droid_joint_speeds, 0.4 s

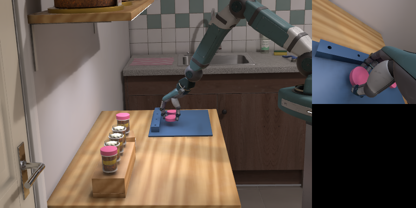R joints 62 49 99 -5 0, 366 -534 46, 0 0 -100, 48 -88 0, 47, tips 15 16 124, 22 77 125, 4 77 125. Torso joints 696. Base. Camera 1238 1236 643, -40 -88 -26, -91 42 -3

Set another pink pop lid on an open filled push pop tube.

[-0.30, -0.33, 0.28, 0.06, -0.01, 0.67, 0.000, 0.000, 0.000, 0.000, 0.000, 0.000, 0.000, 0.000, 0.000, 0.000, 0.000, 0.000, 0.000]
